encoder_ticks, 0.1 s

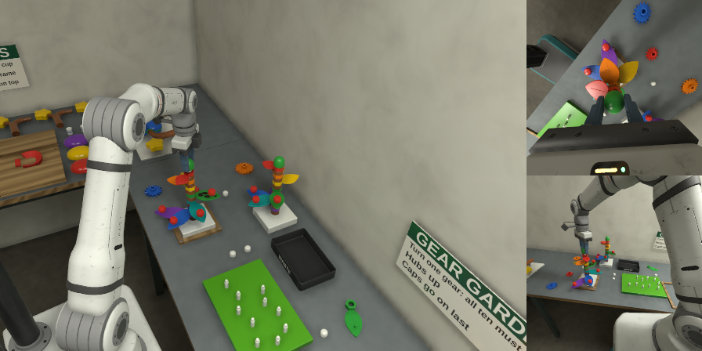R joints -45 29 88 0 64 92, 464 407 266, 0 0 -100, 73 69 0, 35. Torso joints 516. Base. Camera 65 -543 1037, 46 63 -62, 83 -56 4
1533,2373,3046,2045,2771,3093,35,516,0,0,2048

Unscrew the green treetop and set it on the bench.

1533,2373,3045,2046,2771,2882,0,516,0,0,2048
